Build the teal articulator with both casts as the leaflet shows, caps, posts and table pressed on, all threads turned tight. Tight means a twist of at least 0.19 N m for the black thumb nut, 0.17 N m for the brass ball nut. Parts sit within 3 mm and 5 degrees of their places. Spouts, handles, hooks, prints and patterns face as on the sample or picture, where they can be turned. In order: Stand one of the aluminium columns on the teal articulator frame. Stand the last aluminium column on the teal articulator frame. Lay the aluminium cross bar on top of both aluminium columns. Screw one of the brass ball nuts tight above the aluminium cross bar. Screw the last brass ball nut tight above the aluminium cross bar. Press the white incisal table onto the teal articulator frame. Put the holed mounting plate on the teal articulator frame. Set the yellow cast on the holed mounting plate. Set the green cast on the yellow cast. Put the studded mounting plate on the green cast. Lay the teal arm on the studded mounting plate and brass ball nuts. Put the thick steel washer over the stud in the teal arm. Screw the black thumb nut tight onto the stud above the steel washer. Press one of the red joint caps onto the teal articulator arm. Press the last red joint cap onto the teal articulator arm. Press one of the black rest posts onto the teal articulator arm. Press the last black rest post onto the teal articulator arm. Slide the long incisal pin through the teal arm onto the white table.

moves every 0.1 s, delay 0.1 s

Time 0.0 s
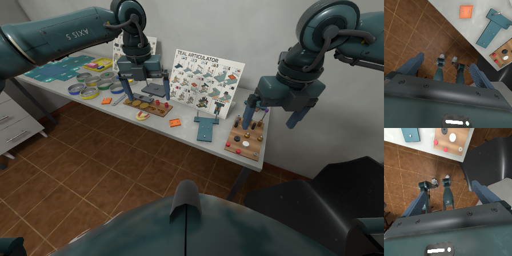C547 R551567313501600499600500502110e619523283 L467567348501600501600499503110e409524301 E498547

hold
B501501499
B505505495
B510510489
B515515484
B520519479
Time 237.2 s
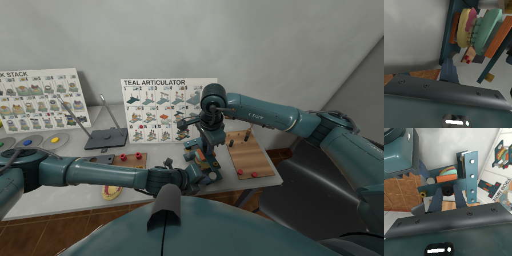C546 R515605323500600500459500591026e587565309 L517627307568566530561425526000e407571287 E492546

R501504500500541500500
R500504500500533500500
R500504500500514500500
hold
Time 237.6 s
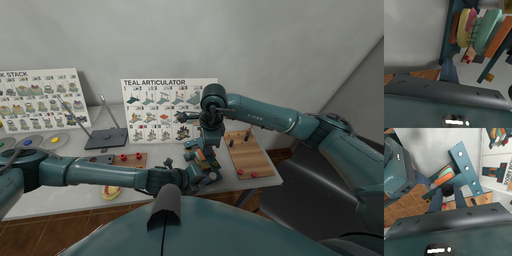C546 R515605323500600500497500600026e587567308 L517627307568566530561425526000e407571287 E492546

hold
R501502500
R501500500500500500510
R501500500500500500509
hold
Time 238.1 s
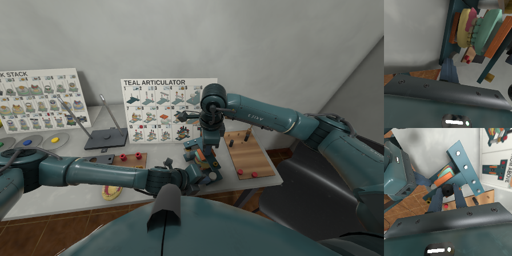C546 R516605323500600500499500600030e587567308 L517627307568566530561425526000e407571286 E492546

R500500500
R500500500500497500500
R500500500500479500500
R500500500500459500500
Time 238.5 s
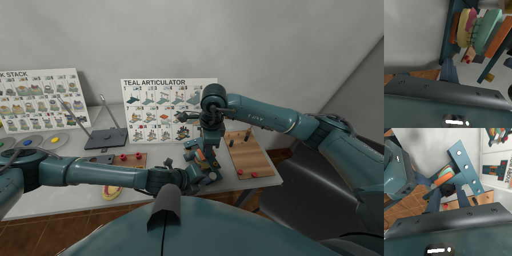C546 R516605323500600500495500600035e587567308 L517627307568566530561425526000e407571286 E492546

R500500500500449500500
R500500500500447500500
R500500500500446500500
R500500501500446500500
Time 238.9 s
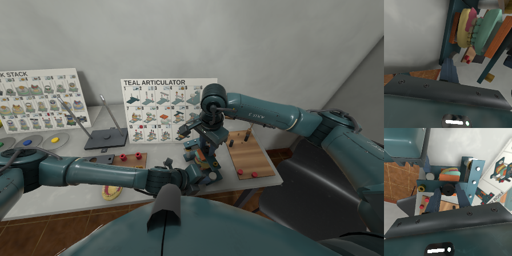C546 R516605323500600500430501571035e588564309 L517627307568566530561425526000e407571286 E492546

R500500500500447500500
R500500500500447500500
R500500500500446500500
R500500500500447500500
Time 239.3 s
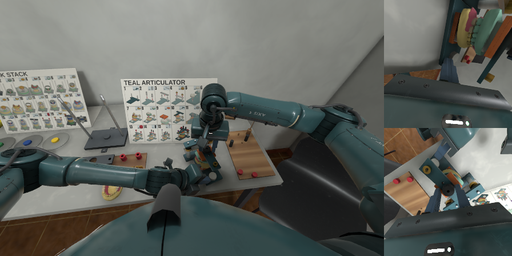C546 R516605323500600500400500502035e588561310 L517627307568566530561425526000e407571286 E492546

R500500500500447500500
R500500500500447500500
R500500501500447500500
R500500501500447500500
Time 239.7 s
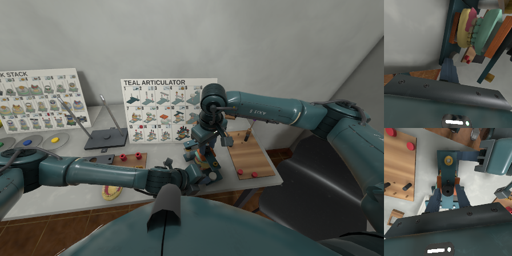C546 R515605323501600500427500432035e589558310 L517627307568566530561425526000e407571286 E492546

R500500500500447500500
R500500500500446500500
R501500500500446500500
R501500500500446500500e503492501
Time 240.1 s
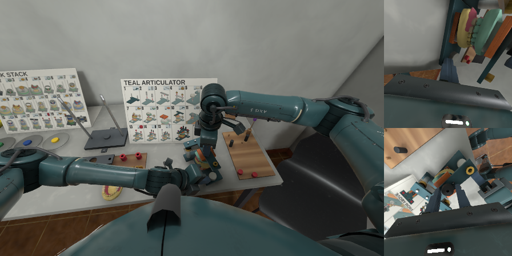C546 R515605323501600500495500400035e589555311 L517627307568566530561425526000e407571286 E492546

R500501500500447500500
R499500501500450500500
R500500500499468500500
hold
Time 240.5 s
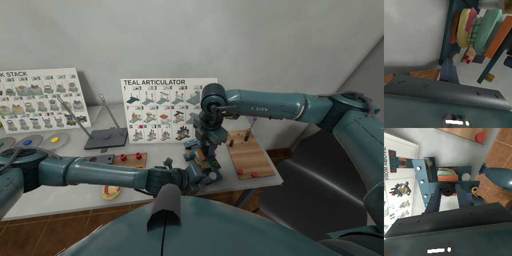C546 R516605323501600500562500422035e589552311 L517627307568566530561425526000e407571286 E492546

R500500500500498500500
R500500500500500500495
hold
R500500500500500500495
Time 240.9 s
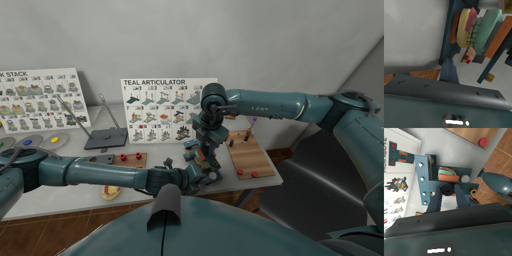C546 R516605323501600499566499425030e589552312 L517627307568566530561425526000e407571286 E492546

hold
R500500501500500500495
hold
R500501500500500500495
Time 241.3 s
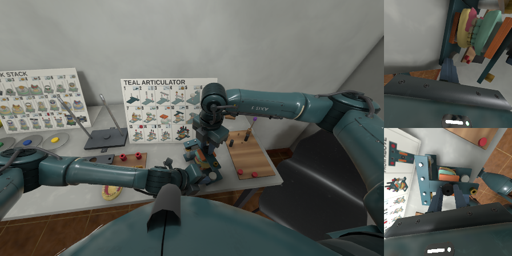C546 R516605323501600499566499425026e589552312 L517627307568566530561425526000e407571286 E492546

R500503500
R500504500500504500500
R500505500500523500500
R500505500500544500500
R500505500500555500500
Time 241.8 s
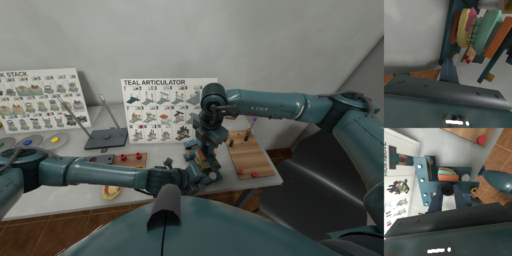C546 R516605323501600499556499417026e589553312 L517627307568566530561425526000e407571287 E492546

R500505500500558500500
R500505500500558500500
R501505500500554500500
R501504500500535500505
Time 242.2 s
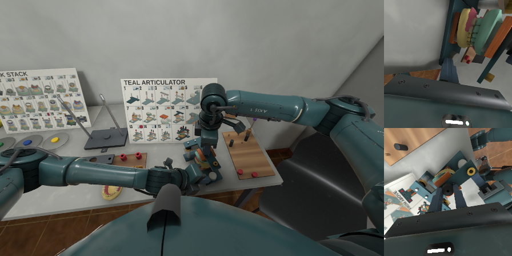C546 R515605323500600500479500402025e589555311 L517627307568566530561425526000e407571287 E492546

R501504500500515500500
hold
hold
hold
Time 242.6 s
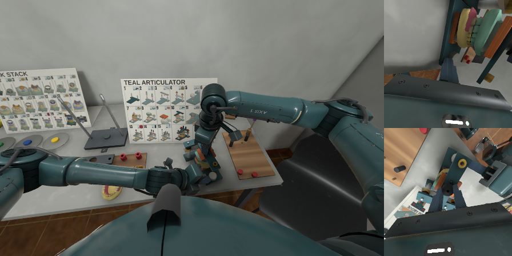C546 R515605323500600500451500413025e589557311 L517627307568566530561425526000e407571287 E492546

hold
R501504500499524500500e501502499
R501504500499547500500e500503499
R501504500499558500500
R501504500500560499500
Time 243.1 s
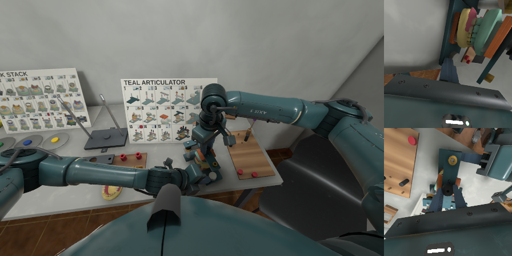C546 R515605323500600500421500439025e589557311 L517627307568566530561425526000e407571287 E492546

R502504500500561499500
R502503501499557500500
R502503501499538500505
R502502501500516499500
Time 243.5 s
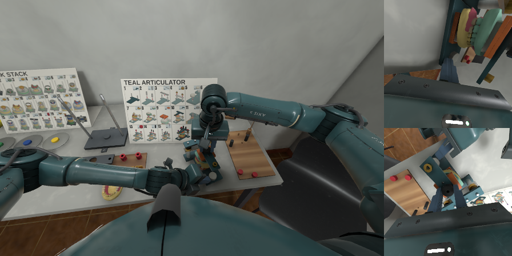C546 R515606323500600499401500513026e589560310 L517627307568566530561425526000e407571287 E492546

R501502500500504499505
hold
R500502499500500500505
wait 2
R500502499499522500500
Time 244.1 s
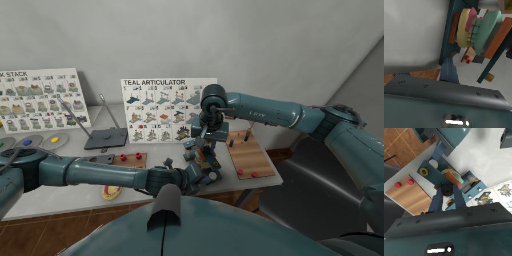C546 R516606323500600500402500520025e588561310 L517627307568566530561425526000e407571286 E492546

R500502499499545500500
R501502500500557500500
R501502501500556500500
R501502500500538500505
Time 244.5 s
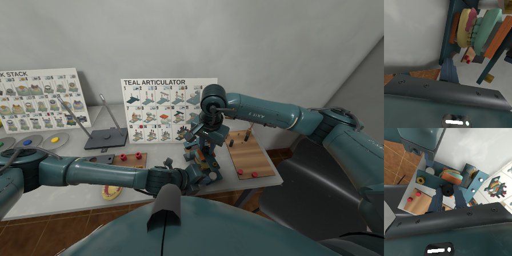C546 R515606323500600500422500562027e588563309 L517627307568566530561425526000e407571287 E492546

hold
hold
R501502500499501500505
hold
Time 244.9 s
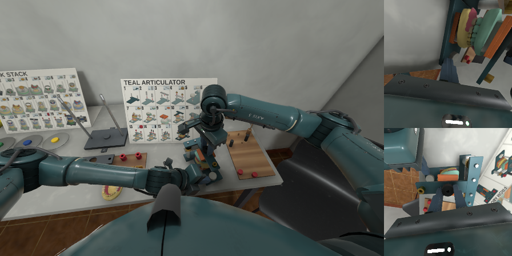C546 R515606323500600500446500584026e588564309 L517627307568566530561425526000e407571287 E492546

hold
R501503500500500499504
R501504500500504499500
R501504500500523500500
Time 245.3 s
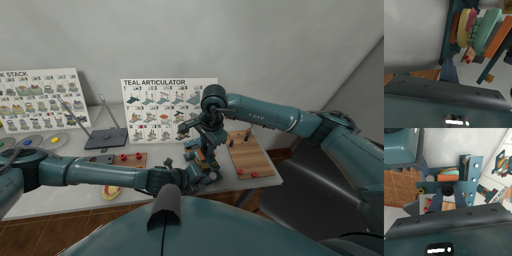C546 R515606323500600500447500585026e588564309 L517627307568566530561425526000e407571287 E492546

R500504500500541500500
R500504500499533500500
R501504500499516500500
hold
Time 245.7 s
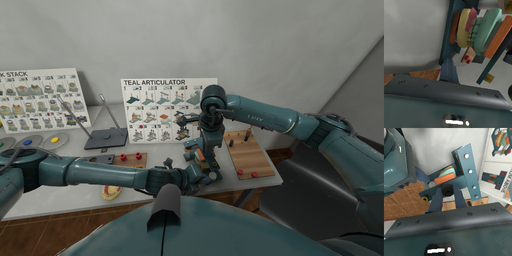C546 R515606323500600499483501598026e587567308 L517627307568566530561425526000e407571287 E492546

hold
R501502501500499499490
R502500501500496499500
R502500501500496500500
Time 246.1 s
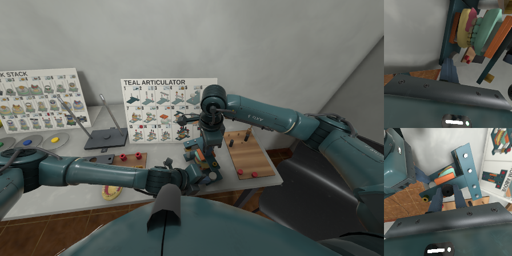C546 R516606323500600500482500598025e587567308 L517627307568566530561425526000e407571287 E492546

R501500500500498500500
hold
R500500500
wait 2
R500500500500500500510
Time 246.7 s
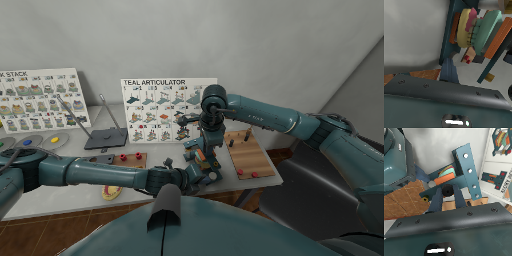C546 R516606323500600499479501598025e587566308 L517627307568566530561425526000e407571286 E492546

hold
hold
hold
R501490500 L497496498
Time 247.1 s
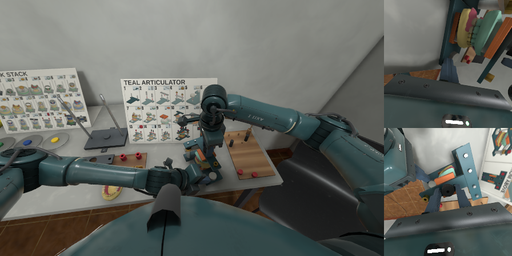C546 R516606323500600499479501598035e587566308 L517627307568566530561425526000e407571286 E492546

R502472500500499500500e501478508 L491486496
R510473497500495500496e511473505 L488476496
R524495493500489500500e526485492 L491472498
R536518489500485500500 L487475500498500504500
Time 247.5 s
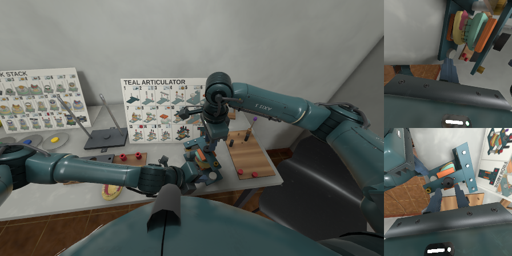C546 R519598322500600500475500597031e589559310 L514620305568567530561425526000e404567286 E492546

R542528488500482500500 L474481502495500511500
R543531487500481500500 L460484503493500515500
R542530488500481500500 L454486503493500517500
R541530488500482500500 L452486503492500518500e488445497
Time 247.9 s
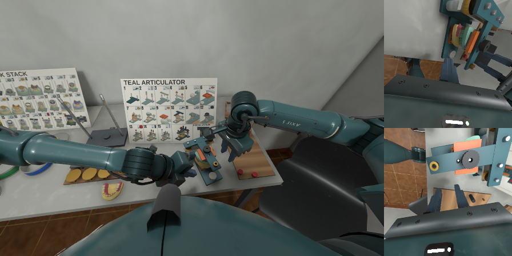C546 R536609317500600500451500587031e605560299 L502612306557578525572438531000e399551288 E492546

R538529489500484500500 L453486502492500518500e489450493
R529528492500488499500 L451486503492500518500e489457489
R513524496500494499500 L452487502492500518500
R503518500500498500500 L450485503492500519500
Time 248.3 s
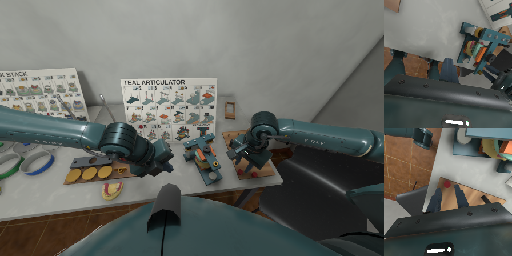C546 R549621313500600500434501575031e618559286 L482606307535592516584461537000e393531286 E492546

L451485502491500519500
R500502500 L451484502491500519500
L451484503492500518500
L461488502494500514500
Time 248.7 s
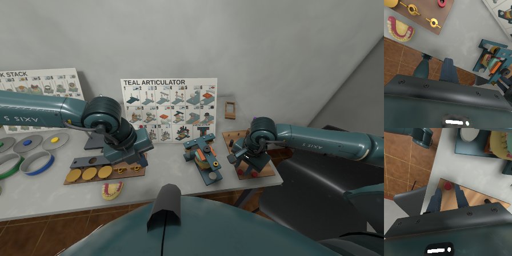C546 R550624313500600500434500575031e618560285 L462599308510599505591489540000e390521280 E492546

L480494501496500508500
hold
hold
hold
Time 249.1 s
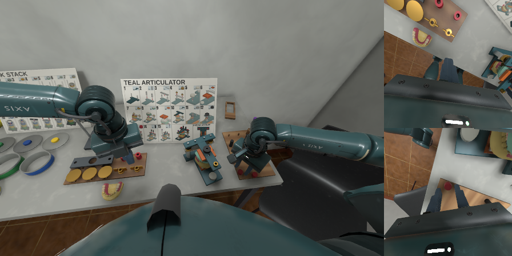C546 R550624313500600499434500575031e618560285 L454597308500600500592500540000e389518278 E492546

hold
hold
L500501501
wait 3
R500507500
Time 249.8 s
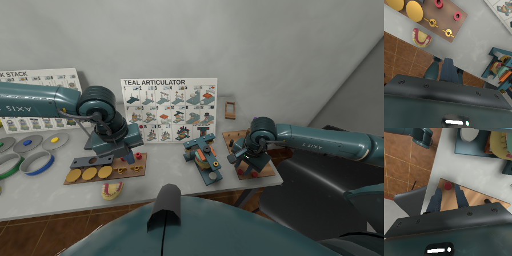C546 R550624313500600500434500575031e618560285 L454597309500600500592500540000e389518278 E492546

R500514500
R500515500
R500511500
R500506500
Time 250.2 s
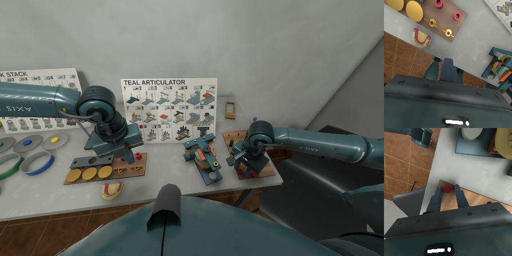C546 R550629313500600499434501575031e618562285 L454597309500600500592500540000e389518278 E492546

hold
hold
R500500500500500500468
hold
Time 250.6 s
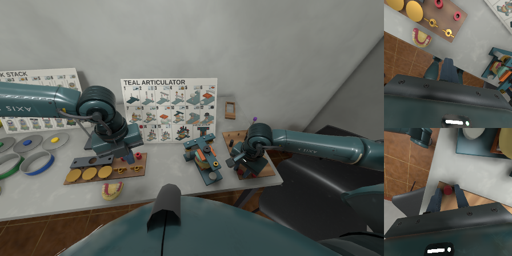C546 R550630313500600500434500575031e617562285 L454597309500600500592500540000e389518278 E492546

hold
hold
hold
hold
R500496500
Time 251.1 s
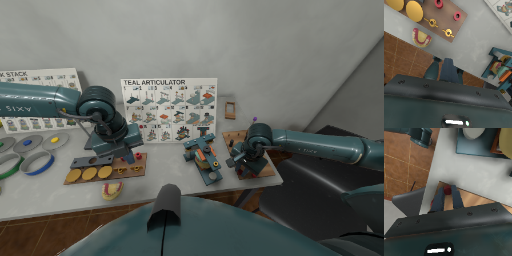C546 R550630313500600499434501575018e617562285 L454597309500600500592500540000e389518278 E492546

R500479500
R500460500
R500450500
R498450500
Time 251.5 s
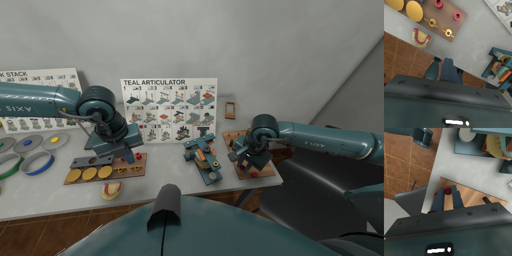C546 R550619313500600500434500575018e618560285 L454597309500600500592500540000e389518278 E492546

R491457503499497500500e495487513
R482466506499493500500e486492522 Le500498500
R469479511500488500500
R457490515500484500500
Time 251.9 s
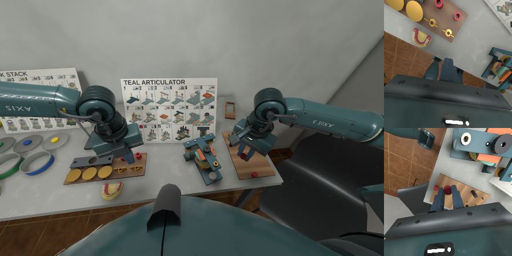C546 R545602315500600499429501570018e616554290 L454597309500600500592500540000e389518278 E492546

R452495517500482500500
R451495518500482500500 L499500500
R452495517501482500500
R451496517501482500500
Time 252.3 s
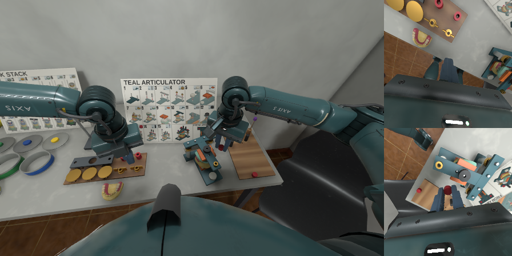C546 R525600322501600499413501550018e599557305 L454597309500600500592500540000e389518278 E492546

R452496517500482500500
R452495517500482501500
R458498515501485501500
R467503512501488501500
